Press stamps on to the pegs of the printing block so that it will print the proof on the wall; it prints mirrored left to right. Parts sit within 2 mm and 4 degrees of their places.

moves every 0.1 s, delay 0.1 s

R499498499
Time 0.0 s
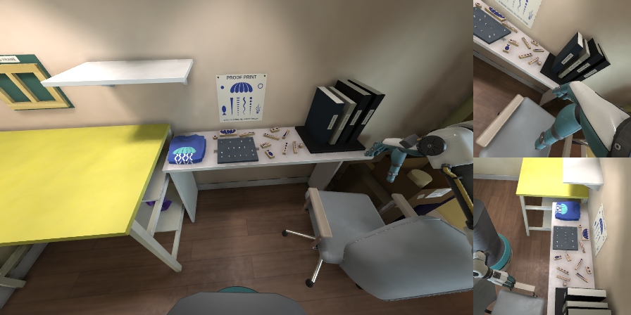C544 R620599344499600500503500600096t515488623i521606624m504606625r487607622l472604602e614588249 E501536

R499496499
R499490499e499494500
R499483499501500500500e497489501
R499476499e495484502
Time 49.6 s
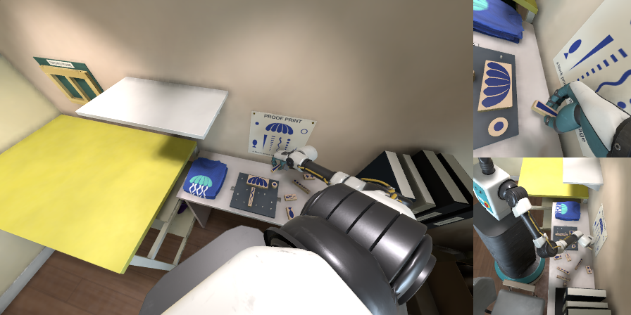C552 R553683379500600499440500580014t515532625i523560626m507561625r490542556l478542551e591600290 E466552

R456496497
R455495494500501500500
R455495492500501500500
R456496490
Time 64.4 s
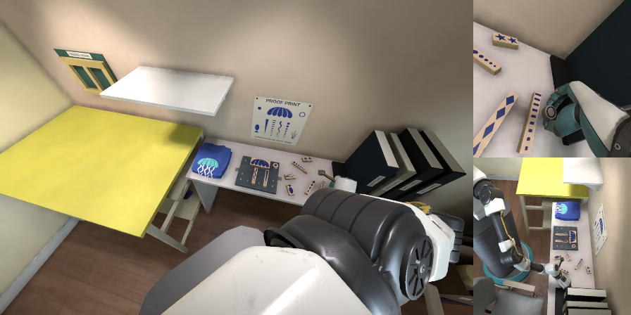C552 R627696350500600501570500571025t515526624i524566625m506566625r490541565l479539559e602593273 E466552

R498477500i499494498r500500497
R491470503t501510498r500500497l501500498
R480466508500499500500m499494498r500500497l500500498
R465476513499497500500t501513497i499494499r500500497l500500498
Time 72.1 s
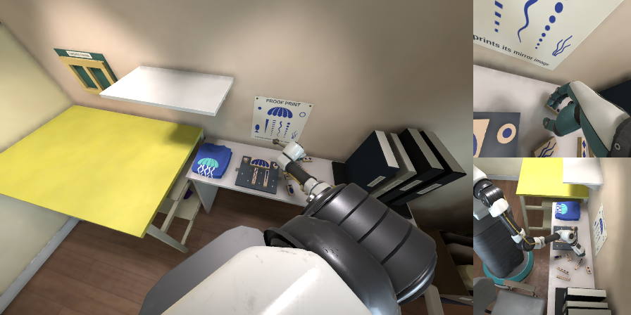C552 R580684389500600501568500573027t515526625i523568625m506568625r490540566l479539560e575614292 E466552

R532511496500504499500
R516513497
R505509498
R499504499
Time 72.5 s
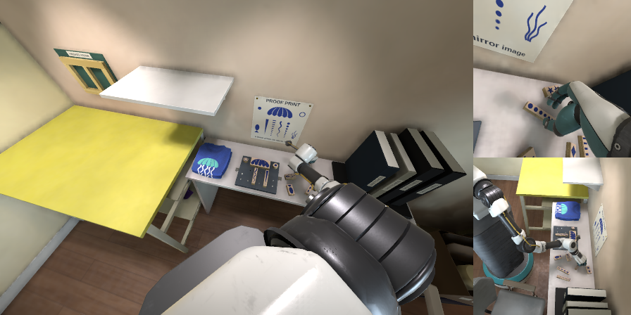C552 R595688387500600500572500569027t515526625i523568625m506568625r490540566l479539560e578611293 E466552

hold
R499499500500500500500
hold
hold
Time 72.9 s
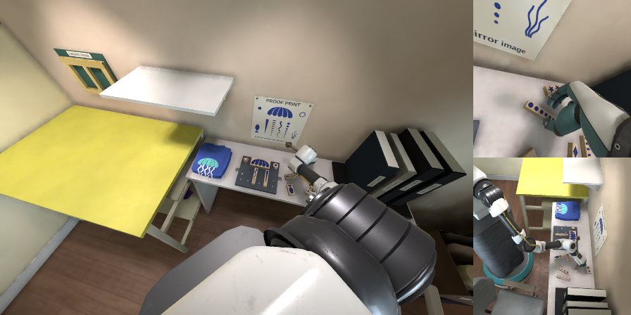C552 R595690387500600500572500569027t515526625i523568625m506568625r490540566l479539560e577612293 E466552

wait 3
R498498499
hold
hold
R499498500
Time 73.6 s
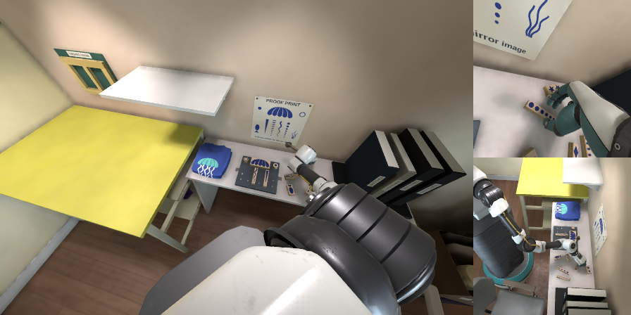C552 R595690387500600500572500569027t515526625i523568625m506568625r490540566l479539560e577612293 E466552

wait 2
R499505499
R499511499
R499513499
R499509500t500507500i500496500m500496500
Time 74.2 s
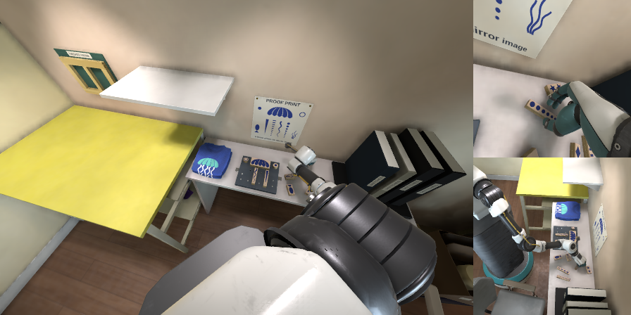C552 R595693387500600500572500569027t515526625i523568625m506568625r490540566l479539560e574613294 E466552

R499505499
Ri500495500m500496500
R499499499t500505500i500495500m500496500
R500499499t500500499i500495500m500496500
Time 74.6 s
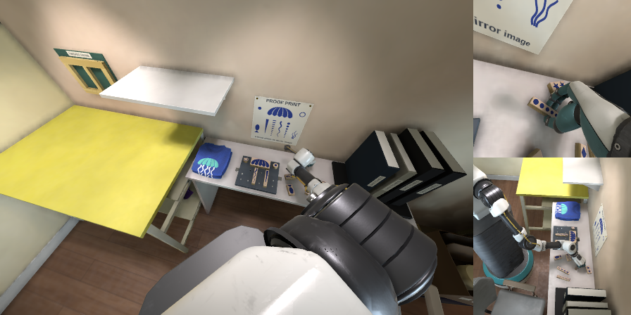C552 R594696387500600500572500569017t515532625i523564625m506564625r490540566l479539560e572615295 E466552

Rt500501499i500499500m500501500
Rt501506498i500499499m500500499
R499498499t501512497i499498499m500498499r500500497l500500497
R499497500t501513496i499495498m500495498l501500497
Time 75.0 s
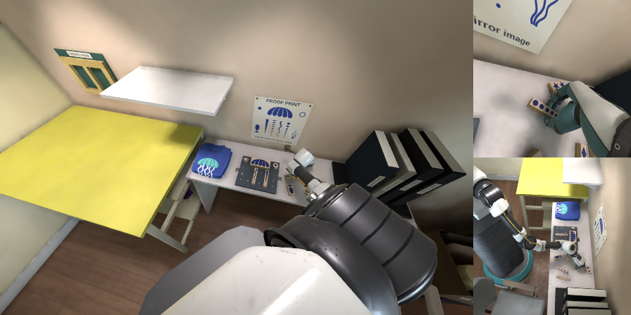C552 R595696387500600500572500569016t515532624i524562626m506564625r490540566l479539560e572615295 E466552

R499495500t501511497i499494498r500500497
R499492499r500500497l501501497
R499485499m499494498
R498477499500501500500r500500497
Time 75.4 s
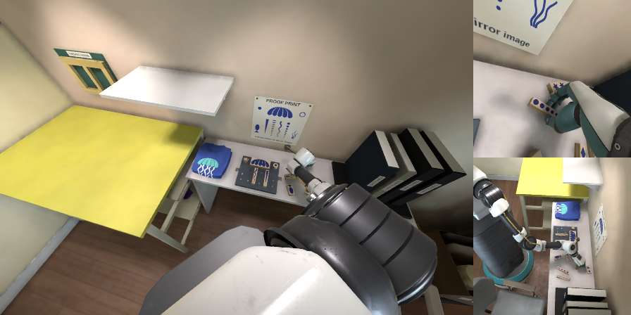C552 R595695387500600500572500569014t515534624i524563625m507563625r490540562l479539556e572614295 E466552

R490469498500504500500r500500497l500500498
R478468495500508500500
R462477492500514500500
R450490489499518500500m500495498r500501498l500501498
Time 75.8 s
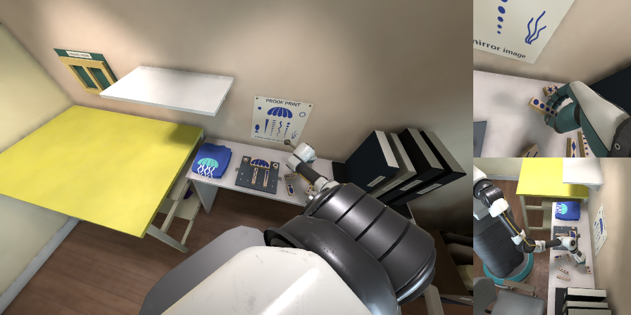C552 R591685387500600500576500565014t515534624i524563625m506563625r490540559l479540553e579611292 E466552

R443498489499521500500
R442499489500521500500
R442499489500521500500r499501499l500501499
R442499488500521500500
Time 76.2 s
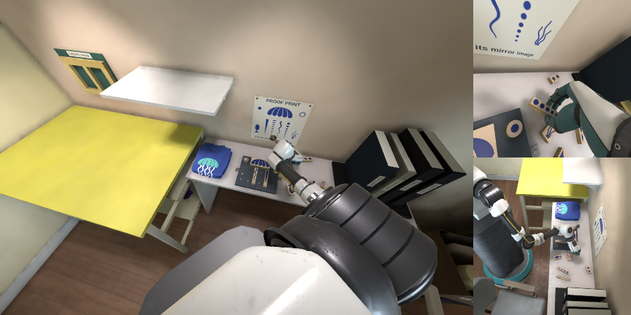C552 R570683382500600500591500542014t515534624i524563625m506563625r490541557l478541552e565620293 E466552

R443499488500521500500
R444499488500521500500r500502499
R443499489500521500500
R443499489500521500500
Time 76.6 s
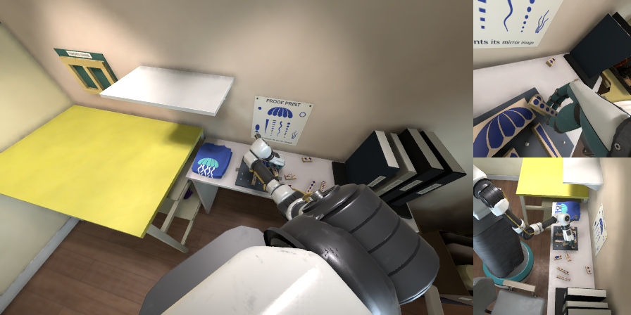C552 R548683378500600500599500514014t515534624i524563625m506563625r490542556l478542551e543625296 E466552

R444499488500521500500
R446499488500520500500
R456503490499516500500
R469507493499511500500
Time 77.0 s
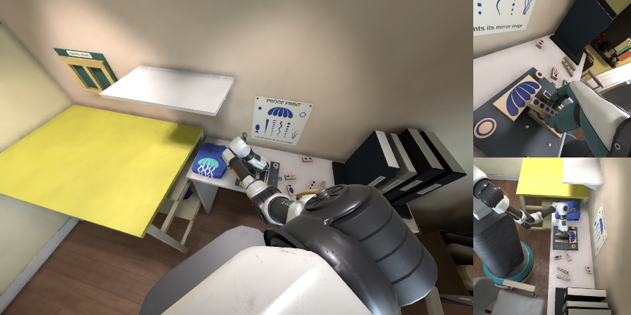C552 R525683373500600500599500485014t515534624i524563625m506563625r490543556l478542551e522623300 E466552

R485510496500506501500
R494511498
R500507499
R500502499
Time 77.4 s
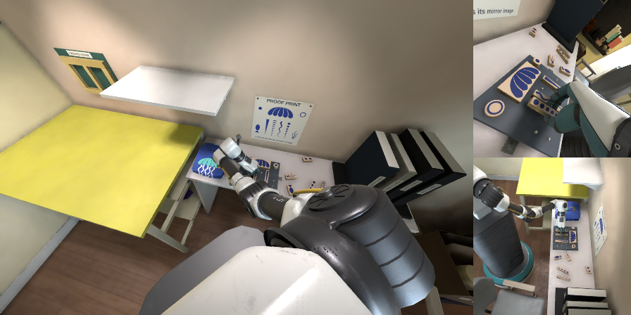C552 R517687372500600500597500475014t515534624i524563625m506563625r490543556l478542551e515620303 E466552

R500499499
hold
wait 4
R501498499
hold
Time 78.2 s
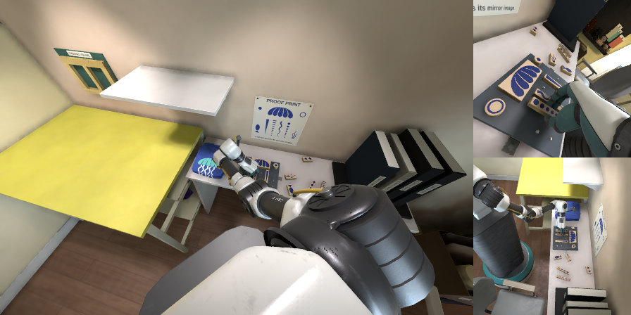C552 R517688372500600500597500475014t515534624i524563625m506563625r490543556l478542551e514619303 E466552

hold
hold
R500500499500501499500
R501501499499502499500
R500502499499502499500
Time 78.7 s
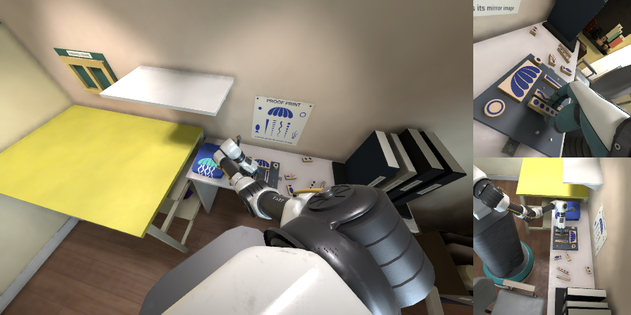C552 R517688372500600500597500475014t515534624i524563625m506563625r490543556l478542551e514619304 E466552

R500503499
R499503499
R500502499
hold
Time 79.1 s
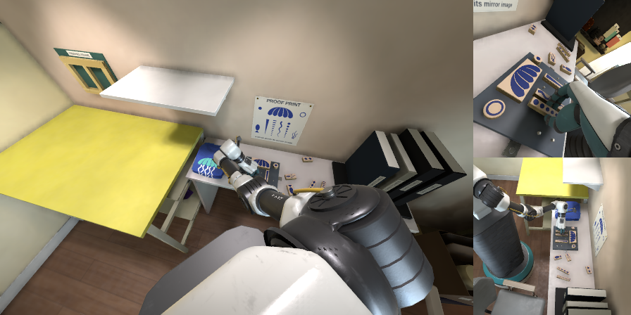C552 R517690372501600499596499473014t515534624i524563625m506563625r490543556l478542551e513618305 E466552

hold
hold
hold
R500500498t501508498i499496499m500496499
Rt500503500i500499500m500499500
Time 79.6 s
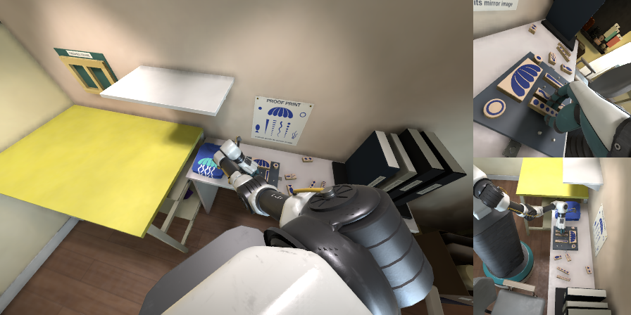C552 R517691372501600499596499473014t515534624i523562625m506563625r490543556l478542551e513618306 E466552

Rt500499500i500501500m500501500
R500498499t500497500i500503500m500504500
R500497499i500504500
R500495498i500502500
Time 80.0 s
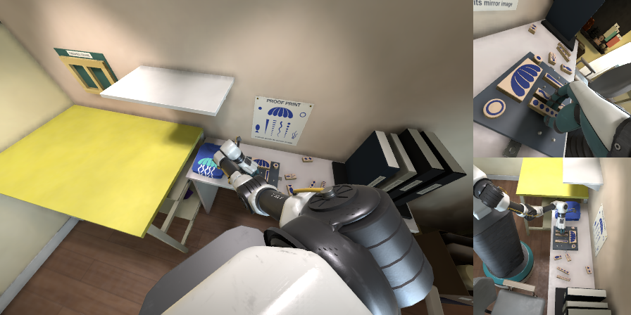C552 R517691372501600499596498473017t515531625i523564625m506563624r490543556l478542551e513618306 E466552

R500490496501499501500m500503501
R499486495501498501500t500505500i500496500m500497501r500497510l501497509
R499487496501498501500
Rt500505500i500496500m500495500
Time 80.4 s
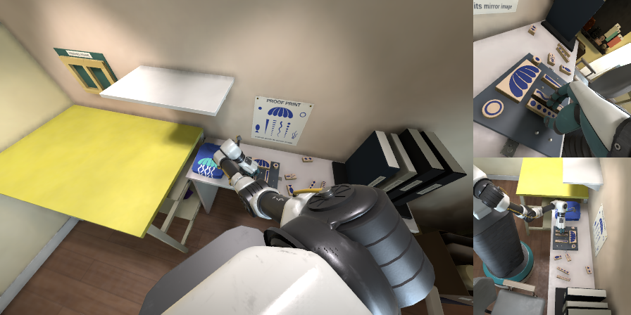C552 R517688371500600499597500474020t515531624i523565625m506566625r490542558l478541552e515620303 E466552

Rt500505500i500496500m500495500r500500503
Rt500504500i500496500m500495500
Rt500504500i500496500m500495500
R500499499t500505500i500496500m500495500
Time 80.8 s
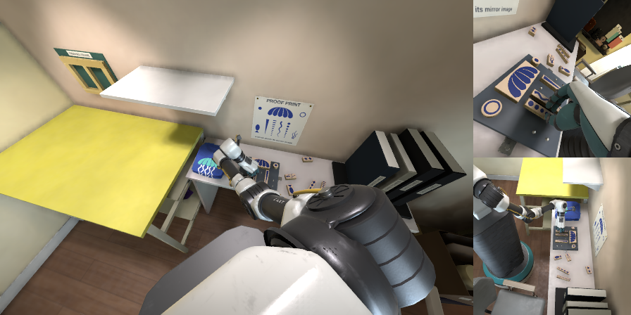C552 R517686371500600500597500475007t515537625i523559625m506559625r490540566l479539560e515621302 E466552

R500501499t500505500i500496500m500495500
R499504498i500495500m500495500
R499510497i500495500m500495500
R498514496t500502499i500499500m500499499
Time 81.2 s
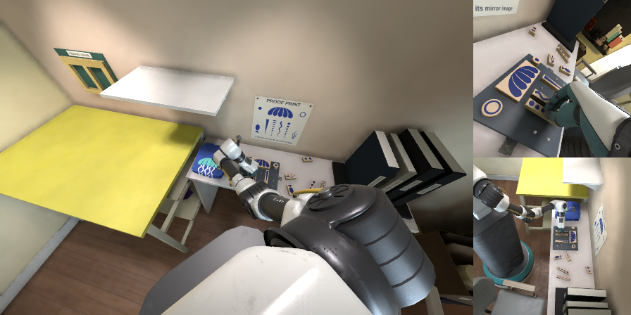C552 R517688371500600500597500475000t515542625i524554625m506554626r490540566l479539560e515620302 E466552

R499511496t501507497i499498498m500497498r500500499l500500499
Rt501509497r500500497l500500497
hold
Ri500498500r500500497l501500497
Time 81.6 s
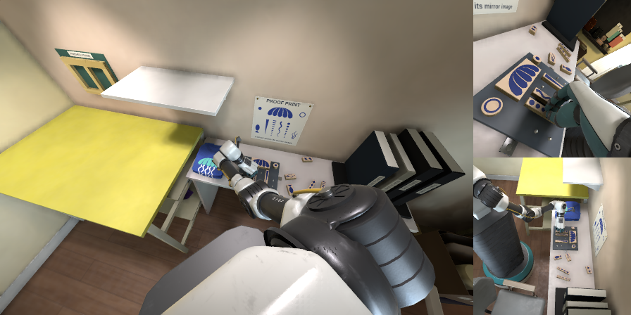C552 R517689372500600501597500475000t515543624i523552624m506552624r490540565l479539559e514620304 E466552

Rr500500497l501501498
hold
hold
R501500498r500501499l500501499
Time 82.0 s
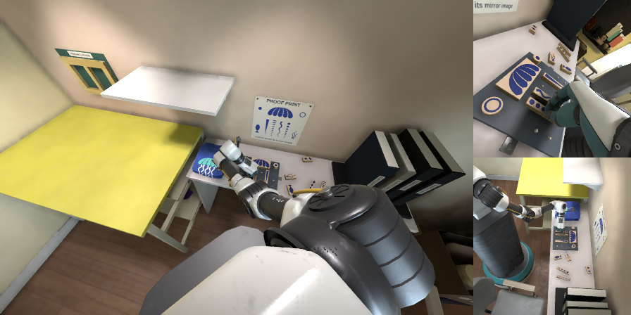C552 R517689372500600501597500475000t515543624i523552625m506551624r490540561l479540556e514620304 E466552

R503492499t501502499i500503500m500502500r500501500l500501500
R511486498t500491500i501511501m500510501r500500502l500500502
R521484495500502499500t500483501i501512501m500515501r500498503l500499504
R536489490500503500500t500483500i500512500m500513500r500498503
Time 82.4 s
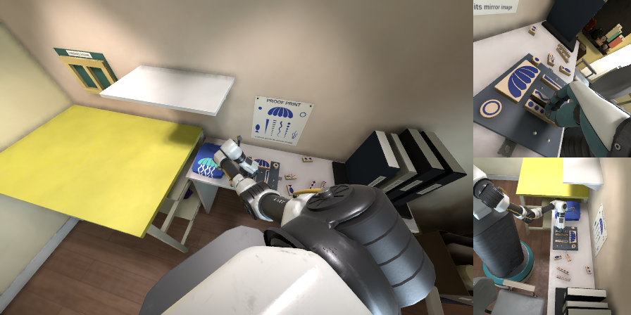C552 R519687370500600500597500475000t515542624i524555625m506555625r490541561l479540555e517621301 E466552

R548494488500504500500m500508500r500500502
R555498488500504500500r500500502l500500501
R555499489500504500500i500502500r500501501
R555498488500504500500r500501501
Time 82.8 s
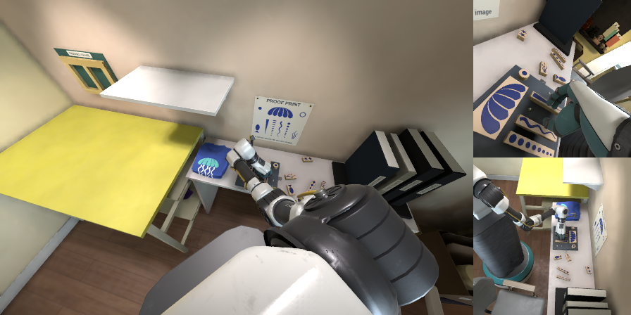C552 R536685367500600500595500470027t515526624i524567625m506568625r490540565l479539559e531625297 E466552

R554497488500504500500r500501501
R555498488500504499500
R554498488500504500500
R555498488500504500500
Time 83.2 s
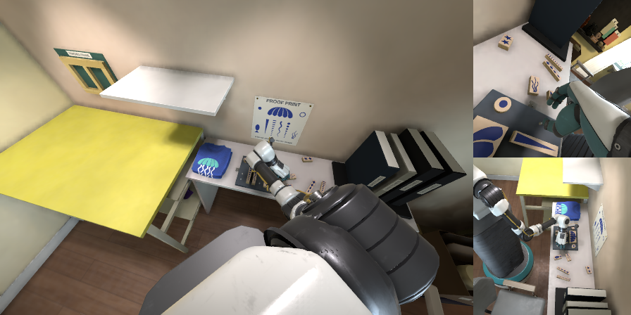C552 R558685362500600500594500465028t515525624i524568625m506568625r490540566l479540559e551624293 E466552

R555498488500504500500
R556498488500505499500
R555498488500505500500
R554498489500504500500
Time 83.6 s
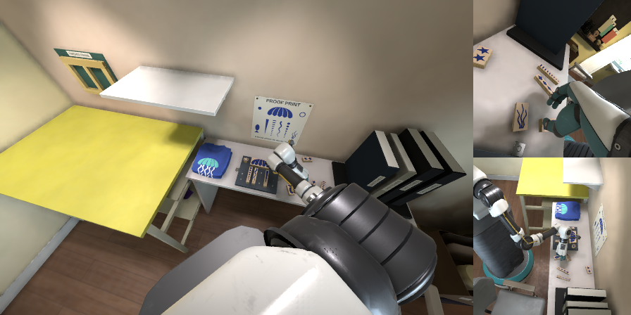C552 R580685358500600500591500459028t515525624i524568625m506568625r490540566l479540559e571617290 E466552

R554498489500504500500
R554498488500504500500
R552499489500504500500
R543504490500503499500
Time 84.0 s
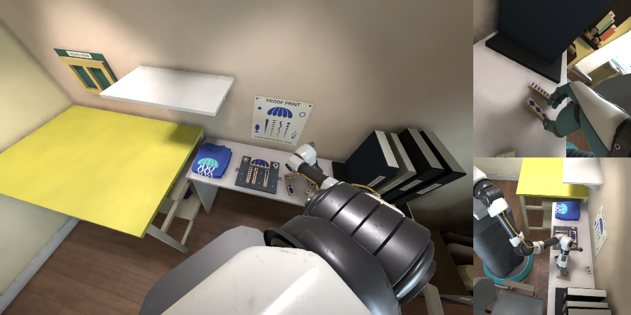C552 R602685353500600500589500454028t515525624i524568625m506568625r490540566l479540559e586606289 E466552

R530510493500502499500
R515512496
R504509499
hold
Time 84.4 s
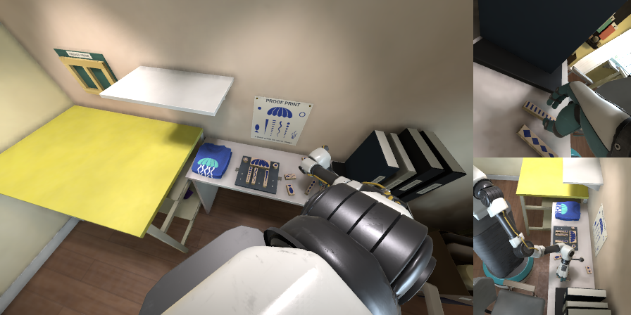C552 R616688351500600500587500451028t515525624i524568625m506568625r490540566l479540559e589603290 E466552

R498500499
hold
R499499499
hold
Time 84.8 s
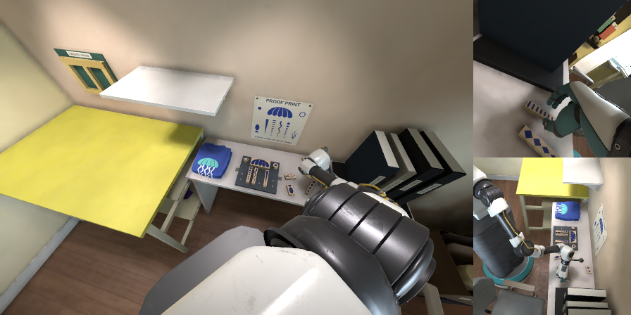C552 R616690350500600500587500451028t515525624i524568625m506568625r490540566l479540559e587605290 E466552

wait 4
R498498500
R497498500
hold
hold
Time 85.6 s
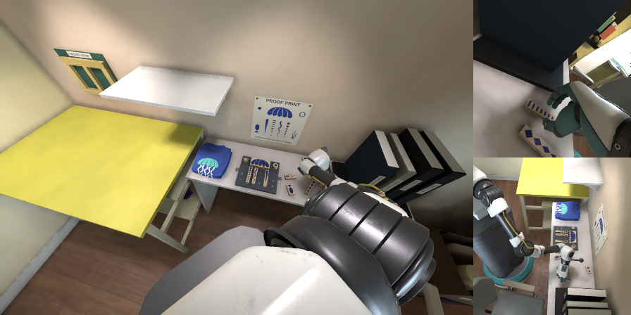C552 R616690350500600500587500451028t515525624i524568625m506568625r490540566l479540559e587605290 E466552

hold
R498504501
R498510502
R498512501
R499509500500500500500t500504500i500496500m500495500
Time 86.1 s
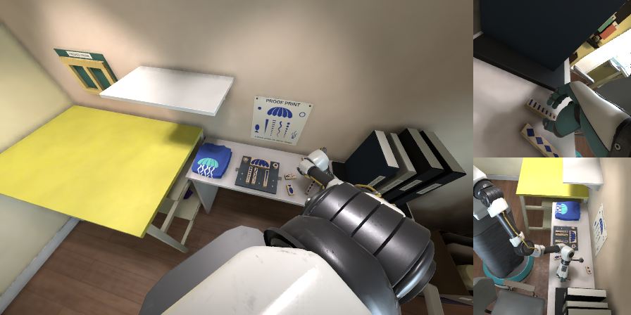C552 R615693351500600500587500451028t515525624i524568625m506568625r490540566l479540559e584607291 E466552

R499505499
Ri500496500m500495500
R499499500t500503500i500496500m500495500
Rt500503500i500496500m500495500
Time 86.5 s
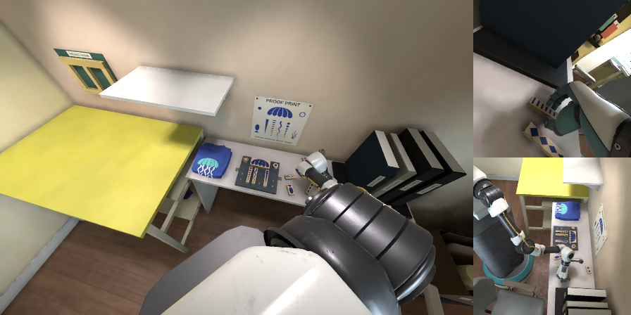C552 R615696351500600500587500451020t515529624i524564625m506563625r490540566l479540559e581610291 E466552

Ri500496501m500495500
Rt499498500i500496500m500500499
R499498499t500503499i500499499m500498499
R499497499t500509498i499498498m500497498r500500498l500500498
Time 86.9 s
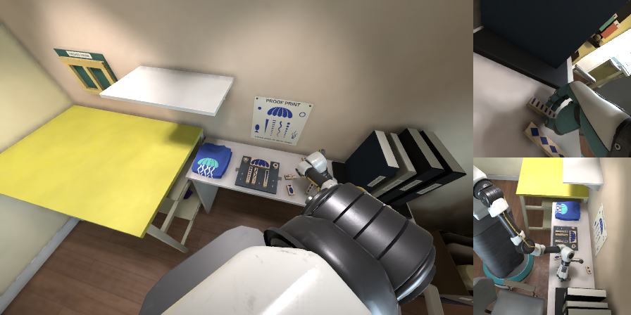C552 R615696351500600500587500451016t515529624i524560626m507560626r490540566l479540559e581610292 E466552

R499495499t501513497i499498499m499494498r500500497
R499492499i499497499l501500497
R499485499i499495499r500500497
R497478500m500493497r500500497l501501498
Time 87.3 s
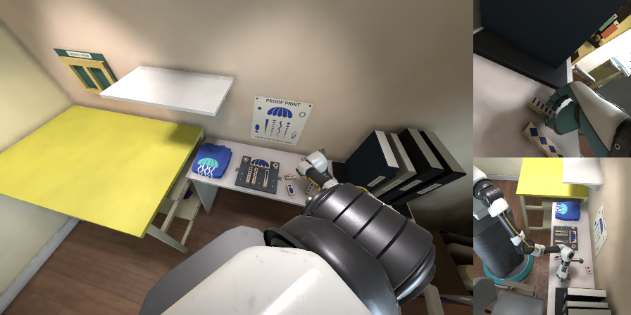C552 R615695351500600500587500451014t515532624i523561625m506560625r490540563l479540557e582609291 E466552

R489470502500499500500l500500498
R477468504500498500500r500500497l500500498
R460476507500497500500
R446489510499496501500r500500497l500501498
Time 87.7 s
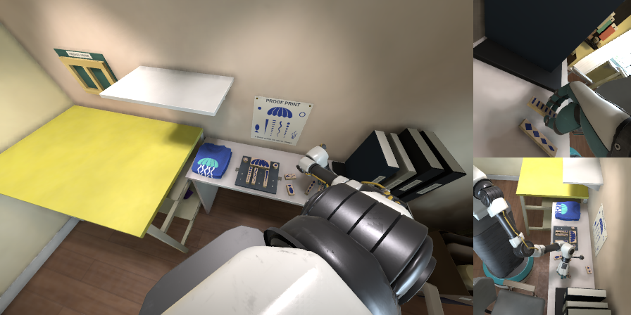C552 R611685352500600500588500452014t515531624i523561625m506559625r491540560l479540555e590602290 E466552

R439497512499495501500
R438499512500495500500
R438499512500495500500r499501499l500501498
R439499512500495500500
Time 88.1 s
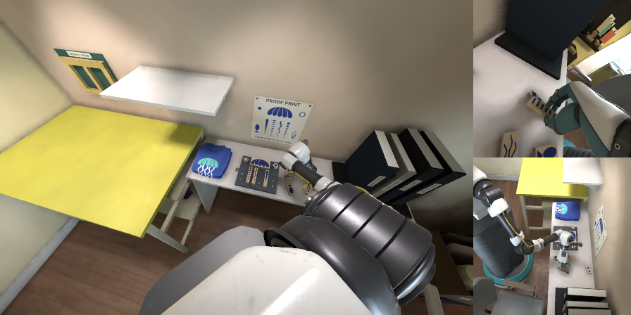C552 R589682356500600500591500458014t515531624i523561625m506559625r491540558l479541553e580611290 E466552

R439499512500494500500
R440499511500494500500r500501499
R439499512500495500500
R440499512501495500500
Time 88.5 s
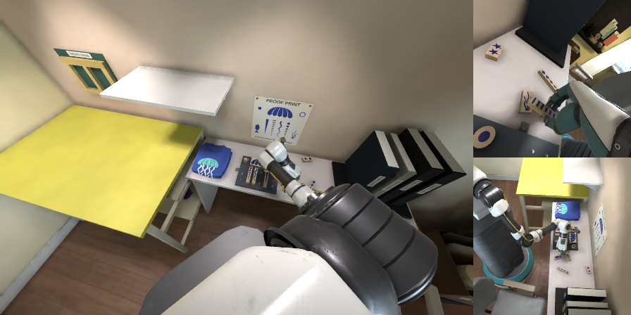C552 R565682361500600499594500465014t515531624i523561625m506559625r490541557l478542551e559622292 E466552

R439499512501495500500r500502499
R443499510500495500500
R454503508500496500500
R466508506500497500500
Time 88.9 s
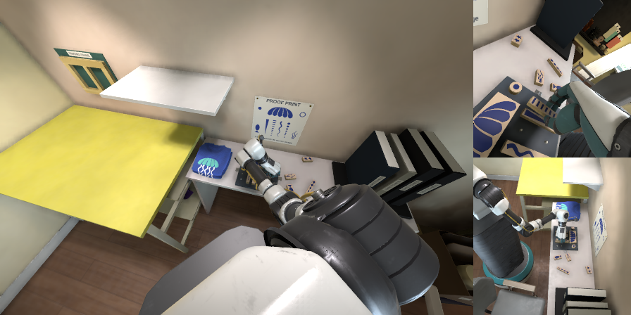C552 R541682366500600500596500472014t515531624i523561625m506559625r490543556l478542551e537626296 E466552

R483511502501498500500
R494510500
R500507498
R501503499
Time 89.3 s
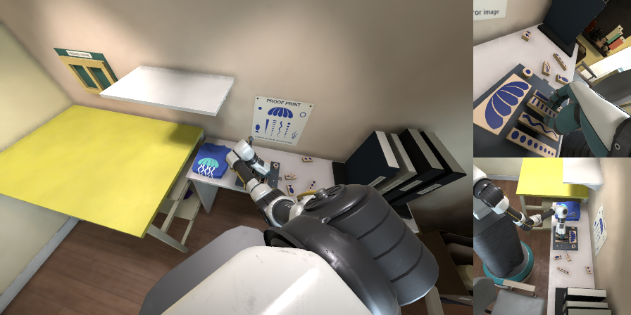C552 R532687368500600500597500475014t515531624i523561625m506559625r490543556l478542551e528625297 E466552

hold
hold
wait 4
R501498499
hold
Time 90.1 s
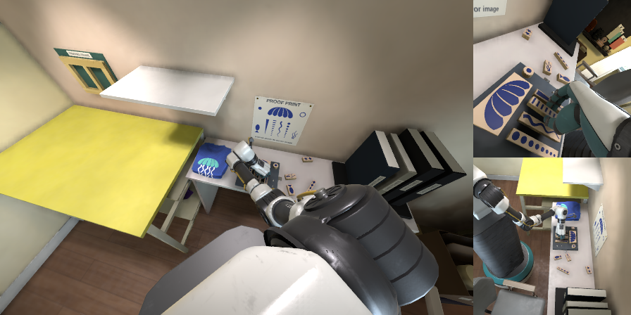C552 R532688368500600500597500475014t515531624i523561625m506559625r490543556l478542551e528625297 E466552

hold
hold
R500500498500497499500
R501502497500494498500
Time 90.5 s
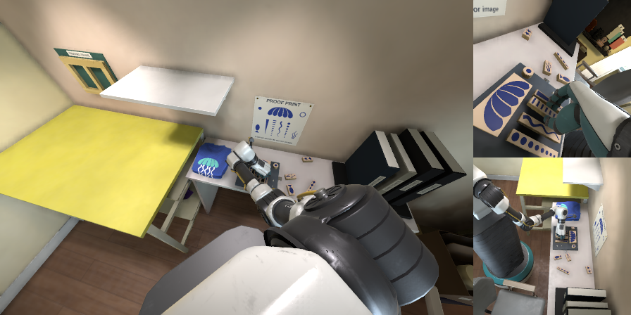C552 R533688368500600500597500475014t515531624i523561625m506559625r490543556l478542551e528625297 E466552

R501503497
R500503498500498499500
R500502499
R499502499
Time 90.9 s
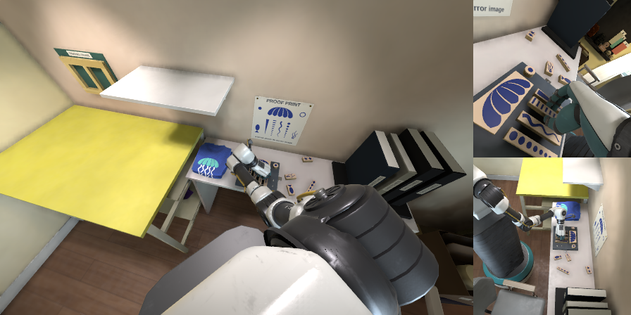C552 R533690367502600500598498480014t515531624i523561625m506559625r490543556l478542551e528626296 E466552

R500501499
hold
R500499499t499510497
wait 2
R500499499t500505499i500498499m500497499
R500500498t501500500i500501500m500500501
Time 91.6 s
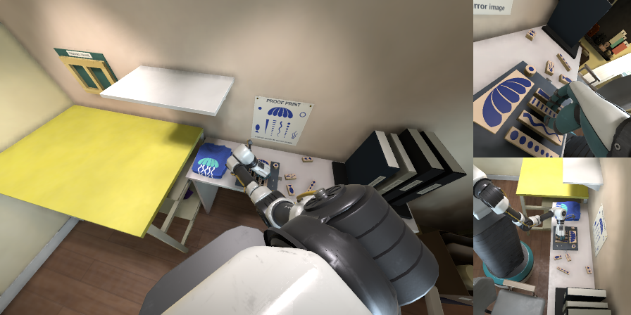C552 R533691367502600500598498480014t515531624i523560625m506559625r490543556l478542551e528626296 E466552

R500499499t500498500i500502500m500502500
R500498499t500496500i500504500m500505500
R500497499i500504500
R500495499
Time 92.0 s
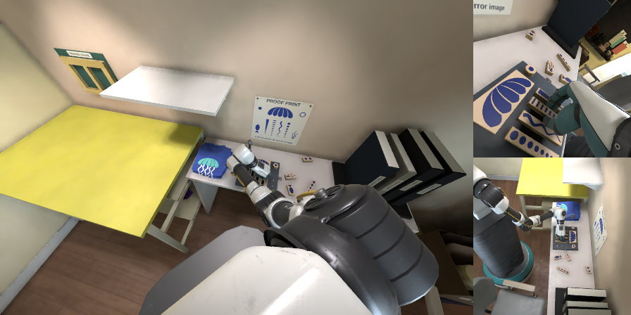C552 R533691367502600500598498480017t515529624i523562625m506560625r490543556l478542551e528625296 E466552

R498491498500503501500m500504501
R496487498500506502500t500505501i501497501m500497501r500497510l501497509
R496489499t500506500
R498493499t500506500i500495500m500495500
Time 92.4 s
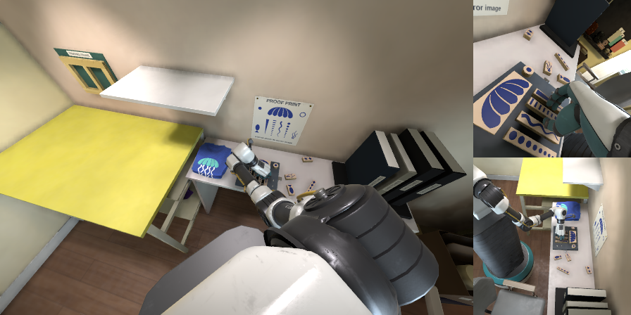C552 R533688367501600500597499477022t515527624i523565625m506564625r490542557l479541552e528625296 E466552

Rt500506500i500493500m500494500r500500503
Rt500505500i500493500m500494500
R500499499t500505500i500493500m500494500
R500500499t500506499i500493499m500495499
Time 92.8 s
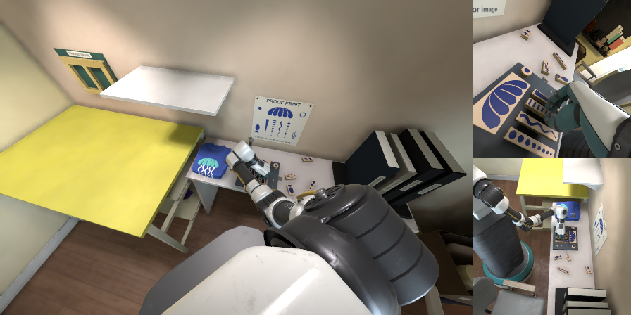C552 R532687367500600500597500475007t515535625i524557626m506556626r490540566l479539560e529625296 E466552

R500502499
R499504499t500505500m500498500
R498509498t500501500
R498512496t500504499i499497499m500497499r500500499l500501499
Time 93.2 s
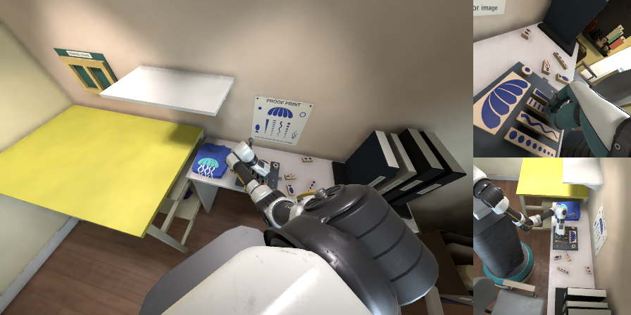C552 R532688367500600500597500475000t515540624i524551625m506551625r490540566l479539560e528625297 E466552

R498510496t501509497i498495499m499495498r500500497l500500498
R498510496t500505498i499498499m500498499l501500497
Rt500506498i499497499m500498499r500500497l500500497
Rt501507498i499496499m500497499r500500497
